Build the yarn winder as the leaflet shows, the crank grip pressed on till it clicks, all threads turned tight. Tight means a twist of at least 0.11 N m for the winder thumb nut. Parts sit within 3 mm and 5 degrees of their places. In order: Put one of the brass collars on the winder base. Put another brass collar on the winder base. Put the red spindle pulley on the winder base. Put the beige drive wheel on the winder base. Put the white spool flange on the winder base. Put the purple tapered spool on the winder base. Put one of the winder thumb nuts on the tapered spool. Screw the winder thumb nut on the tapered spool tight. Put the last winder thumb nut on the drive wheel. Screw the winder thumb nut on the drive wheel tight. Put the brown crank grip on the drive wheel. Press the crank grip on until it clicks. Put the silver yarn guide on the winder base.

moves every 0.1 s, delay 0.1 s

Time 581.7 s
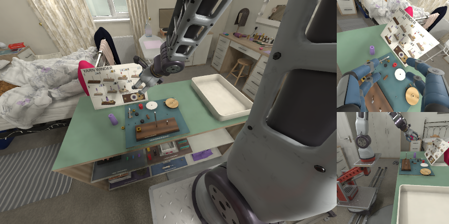C547 R462583370438569539528473592059t518462647i518538646m482538646r482462646e529470289 E484547

R464541494492484499500
R465541494492485499500
R465542495493486499500
R466543495494486499500
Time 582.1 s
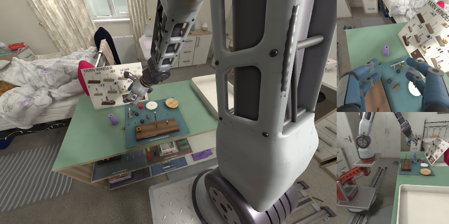C547 R448599368434573518508483598059t518462647i518538646m482538646r482462646e519477303 E484547

R467544495494487500500
R468545495494487500500
R468545495494488499500
R469545495495489499500
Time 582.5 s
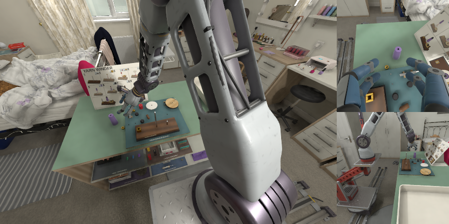C547 R434618365433574498488492599059t518462647i518538646m482538646r482462646e506491319 E484547

R470543495495491499500
R473539496496492500500
R478531497497494500500
R484523497498496500500
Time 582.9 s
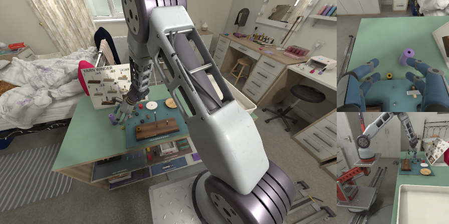C547 R422636362435574484475499597059t518462647i518538646m482538646r482462646e493507330 E484547

R491512498
R497504500
hold
hold
R506500495501500499500
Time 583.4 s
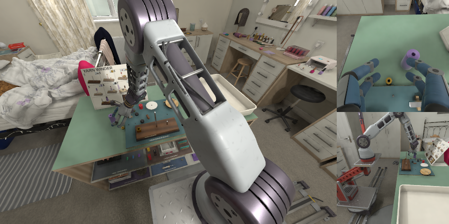C547 R418640362436574481473500596059t518462647i518538646m482538646r482462646e489514333 E484547

R511500490501500498500
R508500492
R503500497
hold
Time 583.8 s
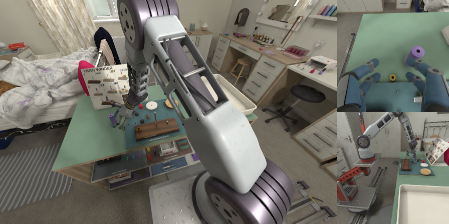C547 R421641359437575482473500596059t518462647i518538646m482538646r482462646e489511331 E484547

hold
R500508500t500502500i500498500m500498500r500502500
R500515500t500506500i500495500m500495500r500505500
R500518501t500509500i500492500m500492500r500508500
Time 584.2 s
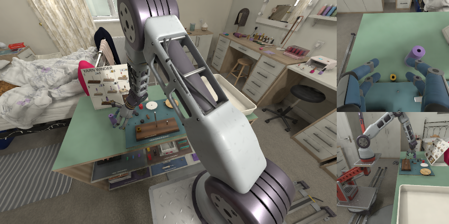C547 R422643359437575482473500596058t518463647i518537646m482537646r482463646e489514333 E484547

R500517500t500510500i500490500m500489500r500511500
R500518500t500511500i500488500m500488500r500512500
R500517500t500511500i500488500m500488500r500512500
R500515500t500511500i500488500m500489500r500511500
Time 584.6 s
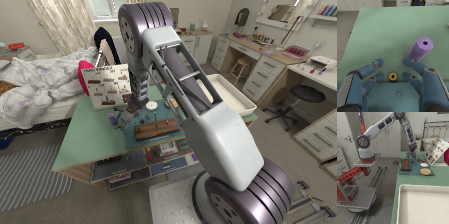C547 R422649359437575482473500596037t518474647i518527646m482527646r482473646e487518335 E484547

R501511500t500508500i500489500m500489500r500511500
R500506500t500506500i500495500m500495500r500505500
Rt500504500i500495500m500495500r500505500
Rt500503499i500497499m500496499r500504499
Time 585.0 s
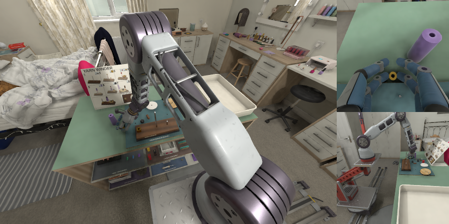C547 R422653359437575482473500596012t518486647i518515647m482516647r482483647e486521336 E484547

Rt500508496i500489495m500487495r500513495
Rt500513493i500481491m500479490r500522490
R500503500t500512494i500482491m500478489r500523489
Rt500506497i500490496m500482492r500519492
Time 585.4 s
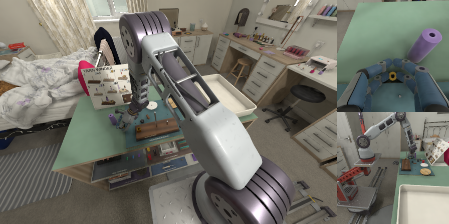C547 R422654359437575482473500596000t518493644i518506643m482514646r482485646e486521336 E484547

Rt500499500i500501500m500492497r500509497
R502500500t500495502i500506502m500496499r500504499
R507491499500501500500i500506502m500496499
R514480499500502500500t500499500i500501500m500491497r500509497
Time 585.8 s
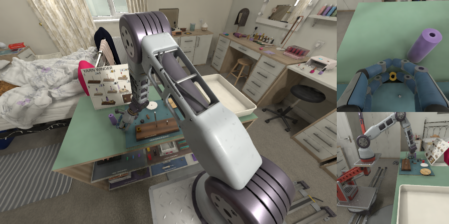C547 R422653359437576482473500596001t518491645i518508644m482515646r482484646e487520336 E484547

R525471499500503500500t500509495i500487494m500480491r500519492
R535469499500505500500t500517492i500477488m500471485r500528486
R538466498500506500500t500514493r500528486
R537466497499506500500t500506498i500491496m500480492r500520492
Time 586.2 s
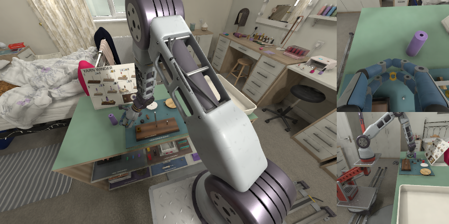C547 R434641358436575487479499598000t518494643i518504642m482514646r482485646e498506332 E484547

R537465497499507500500t500498501i500501501m500490497r500510497
R537465498500508500500t500494502i500507503m500496499r500503499
R536465498500508499500i500507502r500504499
R536465498500508499500t500499500i500501500m500492497r500508497
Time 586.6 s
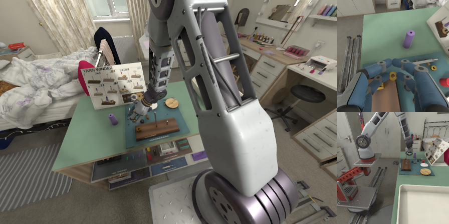C547 R450626357434575494490500600002t518490645i518508644m482515647r482484646e511491323 E484547

R537466498500507500500t500509496i500488494m500481492r500519492
R538468498499507500500t500516492i500478488m500472485r500528486
R539472498499506500500t500514493m500472485r500528486
R540476497500505500500t500506497i500492496m500480491r500519491
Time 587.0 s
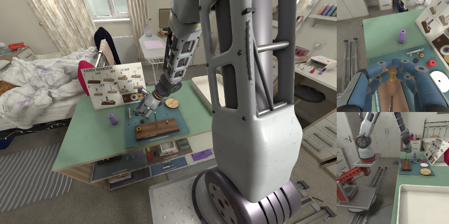C547 R466611357434575501501500600000t518493643i518504642m482514646r482485646e525480312 E484547

R535484498500504500500t500498500i500502501m500491496r500510496
R526490499t500494502i500508503m500497499r500504499
R514496500500501499500r500504499
Rt500500501i500501500m500491497r500509497
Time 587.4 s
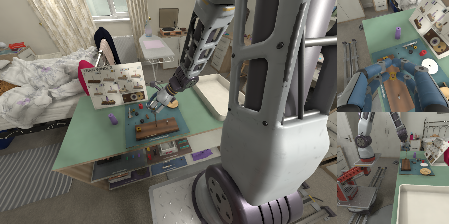C547 R480605356434575504506500600002t518490644i518508644m482515646r482485646e532476306 E484547

Rt500510496i500487494m500480491r500519491
Rt500517492i500477488m500471485r500528485
Rt500513493i500481490r500528486
Rt500508496i500488494m500476489r500523490
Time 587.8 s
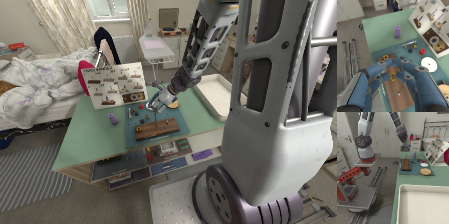C547 R480605356435576505507500600000t518494643i518504642m482514646r482486645e532476306 E484547

R500501500t500501499i500498499m500486494r500513495
R499504499t500494502i500508504m500496499r500503500
R497506499t500494502i500508503r500503499
R497508500r500504499
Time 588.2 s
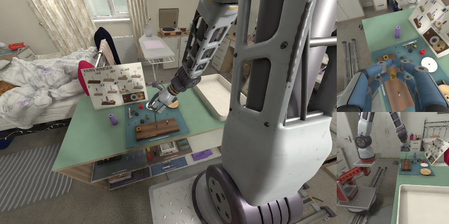C547 R480606356435576505506500600000t518492644i518506643m482515646r482485646e531476307 E484547

R499508500t500505498i500493497m500485494r500515494
Rt500514493i500481490m500475488r500525488
Rt500516492i500478488m500472485r500529485
Ri500484491r500528486
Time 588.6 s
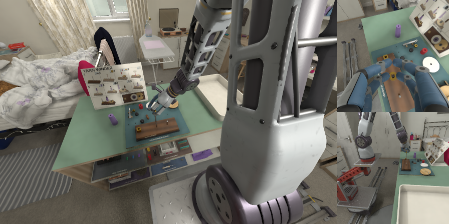C547 R479608356435576505507500600000t518493643i518504642m482514646r482485646e530478309 E484547

Rt500505498i500493497m500480491r500519491
R500502500t500498501i500503502m500490497r500510497
R500508500500500501500t500493503i500509504m500497499r500503499
R501516500500500503500t500494502i500508503m500496499r500504499
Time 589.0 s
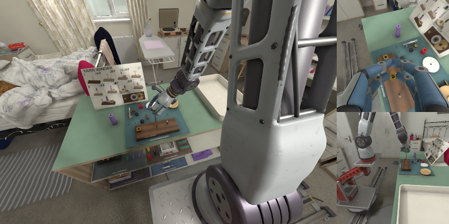C547 R479609356435576505507500600000t518493643i518505642m482514646r482485646e530478309 E484547

R502526500500500507500t500499500i500501500m500491497r500509497
R502533500500500510500t500510495i500486493m500480491r500520491
R503536500501500512500t500517491i500476487m500471484r500528485
R503535500501500512500t500514494i500481490m500471485
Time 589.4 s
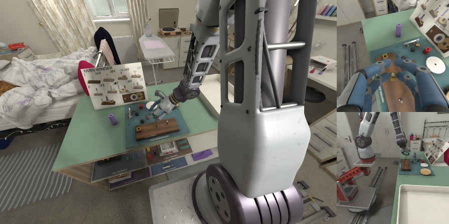C547 R479619356428569504506500600001t518491644i518507643m482515646r482485646e530486322 E484547

R502535500501500508500t500508496i500488494m500475488r500524489
R501535500t500501499i500498499m500485494r500514494
R500534500t500494502i500508503m500495498r500504499
R500533500t500494502i500509503m500496499r500503499
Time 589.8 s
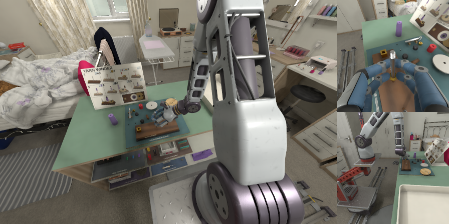C547 R480635356420560505506500600000t518492643i518505642m482514646r482485646e531505343 E484547

R500523500i500507503
R500513500t500505498i500493497m500485494r500514494
Rt500514494i500480490m500475488r500525488
R500503500t500516492i500477488m500471485r500528486
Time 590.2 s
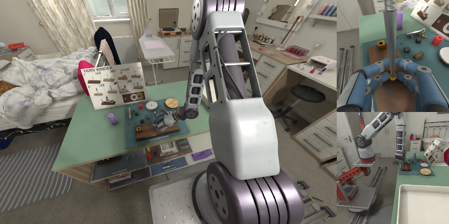C547 R480643356420560505506500600001t518491643i518508643m482515646r482485646e531511348 E484547

Rt500511494i500484491
Rt500505498i500493497m500481492r500519492
Rt500486504i500506504m500503500r500498500
Rt500483504i500511504m500505499r500495499
Rt500484503
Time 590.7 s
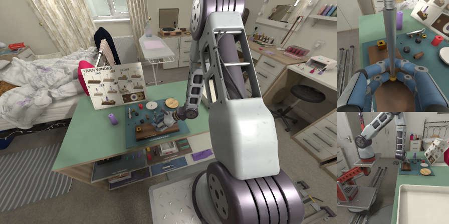C547 R480644356420560505506500600009t518483646i518508644m482516645r482484645e531511348 E484547

Ri500509502m500505499r500495499
Ri500509501m500507500r500493500
Ri500508501m500509502r500491502
Ri500508501m500511503r500489503
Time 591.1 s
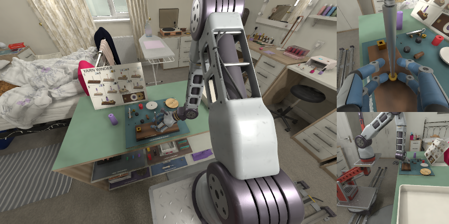C547 R480644356420560505506500600027t518475647i518518646m482518643r482481643e530512348 E484547

hold
hold
hold
R499492500m500500501r500499501
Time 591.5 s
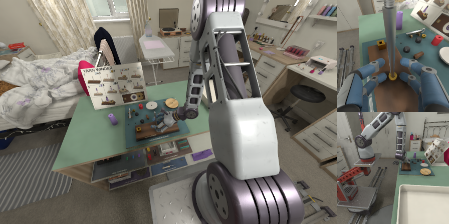C547 R480644356420560505506500600033t518475647i518524647m482523645r482477644e531511348 E484547

R498481501i500499500m500499500r500501500
R493467505t500498500i500503500m500501500r500499500
R488458510500502500500t500494500i500507500m500506500r500494501
R484457513500512499500t500491500i500510500m500511501r500489501
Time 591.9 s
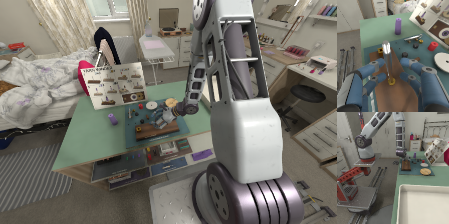C547 R477631358420560506507500600038t518473647i518527647m482526646r482474645e530500338 E484547

R481462514499522498500t500489500i500511500m500513501r500487501
R478470513499528497500m500509501
R477479512499531497500r500495501
R478487510498531497500
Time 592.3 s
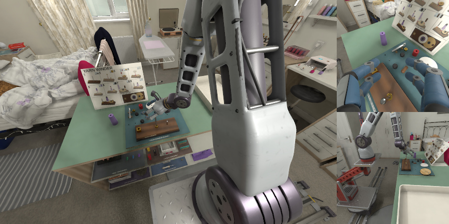C547 R469618365431564534544500590058t518462647i518537647m482537647r482462646e520486321 E484547

R478493509498529497500i500501500
R479497508498528497500
R480501507498526497500
R481502506498525498500
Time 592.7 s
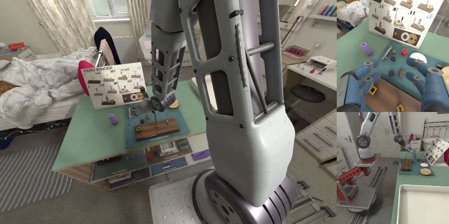C547 R460616369453568556577500564060t518462647i518538647m482538647r482462647e507484310 E484547

R482504506498524498500
R483504505498524498500
R484505505497524499500
R485505506497524499500
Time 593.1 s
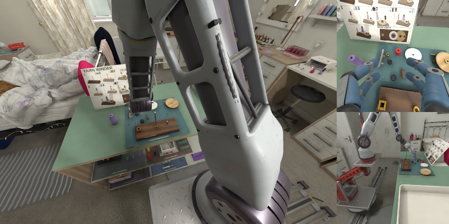C547 R454618372473571566593500538060t518462647i518538647m482538647r482462647e499485305 E484547

R486506507497524499500
R486507507497525499500
R486507508497526500500
R485508509496528500500
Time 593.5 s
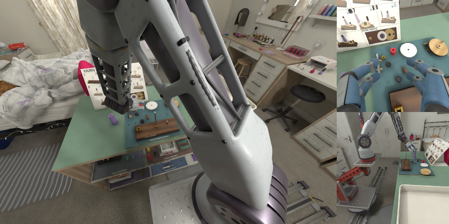C547 R448620376501574567600500498060t518462647i518538647m482538647r482462647e485492304 E484547

R485510512496531501500
R485512514496533501500
R486513516496534502500
R488514518496535503500
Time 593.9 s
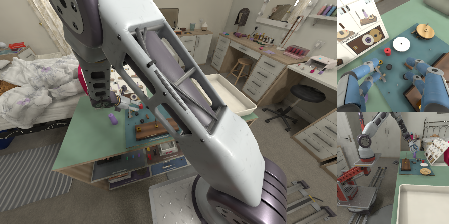C547 R443625380527577558591500458060t518462647i518538647m482538647r482462647e477501308 E484547

R490515521496535503500
R491517523496534503500
R492518526497534504500
R493519528498532504500
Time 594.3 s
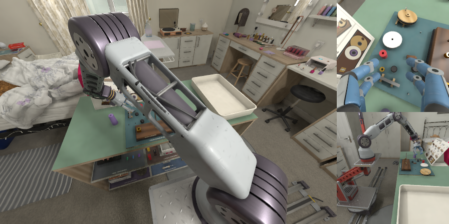C547 R439631389547582533557500418060t518462647i518538647m482538647r482462647e469520319 E484547

R494517526499525503500
R496513521500516502500
R498507512500508501500
hold
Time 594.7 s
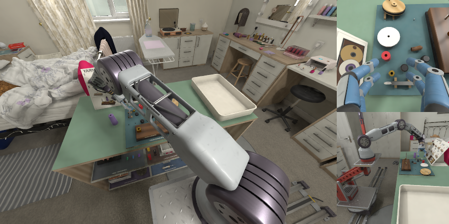C547 R437638398552584515528500404060t518462647i518538647m482538647r482462647e466542330 E484547

hold
R500500501
hold
R500502500t500502500i500498500m500498500r500502500
R501512501t500506500i500494500m500494500r500506500
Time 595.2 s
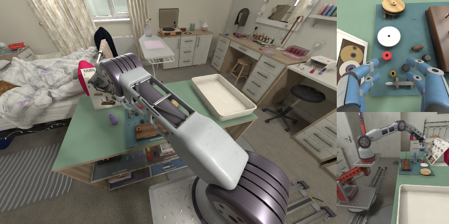C547 R437639399552584515527500404059t518462647i518537647m482538647r482462647e466544331 E484547

R502522501t500509500i500491500m500491500r500509500
R502525502t500510500i500489500m500489500r500511500
R501522501t500511500i500488500m500488500r500511500
R500519501t500511500i500488500m500488500r500512500
